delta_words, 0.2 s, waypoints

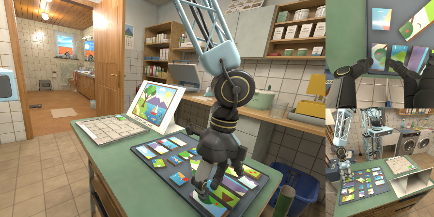R 156 306 345, -1 100 0, 75 1 66, 33, tips 0 -29 176, 30 125 157, 0 27 178, -30 125 157. Base. Camera 363, 2 26 97, 100 -8 0

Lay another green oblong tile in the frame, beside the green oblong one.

R right 2 down 2 near 4 cw 1t500500500i500500500m500501500r500500500 B500500500
